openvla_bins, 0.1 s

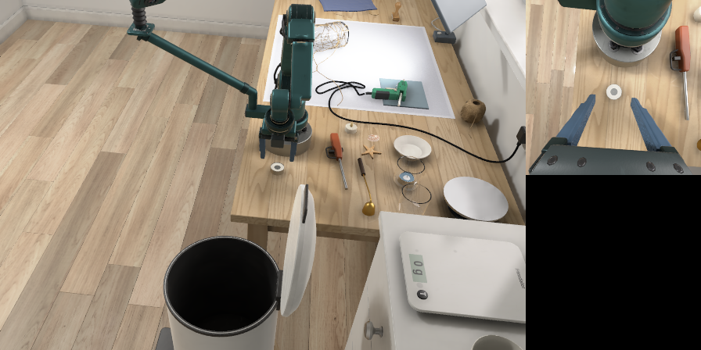R 39 -52 1278, -1 50 87, 99 10 -5, 66. Camera 891, 4 -74 -67

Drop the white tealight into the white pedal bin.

128 130 132 128 128 128 210
